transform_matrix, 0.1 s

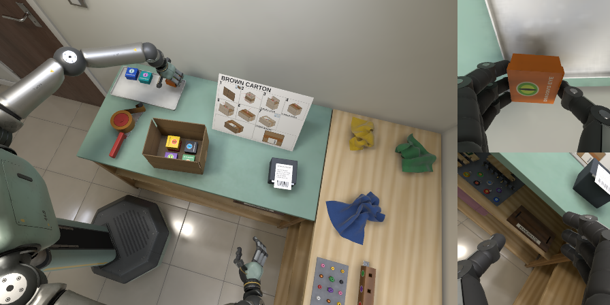R 657 -427 90, 38 74 -56, 88 -10 46, 70, tips 0 -45 145, 23 43 147, 0 43 146, -23 43 147. L 713 477 78, 21 17 -96, -63 78 0, 52, tips 0 36 145, 23 -34 146, 0 -34 147, -23 -34 147. Base. Camera 583 -397 1224, 16 31 -94, 88 -47 0
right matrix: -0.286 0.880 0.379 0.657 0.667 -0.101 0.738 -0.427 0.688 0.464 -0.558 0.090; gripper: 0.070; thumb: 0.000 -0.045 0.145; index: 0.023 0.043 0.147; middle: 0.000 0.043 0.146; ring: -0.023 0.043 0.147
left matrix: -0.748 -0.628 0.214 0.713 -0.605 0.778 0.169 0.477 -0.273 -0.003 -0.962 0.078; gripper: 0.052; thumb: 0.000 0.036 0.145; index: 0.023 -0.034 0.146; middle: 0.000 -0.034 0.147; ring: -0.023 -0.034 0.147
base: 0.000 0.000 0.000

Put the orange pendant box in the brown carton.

right matrix: -0.286 0.880 0.380 0.657 0.667 -0.101 0.738 -0.427 0.688 0.464 -0.558 0.090; gripper: 0.071; index: 0.023 0.042 0.146
left matrix: -0.743 -0.635 0.212 0.706 -0.611 0.773 0.171 0.452 -0.272 -0.002 -0.962 0.135; gripper: 0.037; thumb: 0.000 0.026 0.143; index: 0.023 -0.029 0.146; middle: 0.000 -0.029 0.146; ring: -0.023 -0.028 0.146
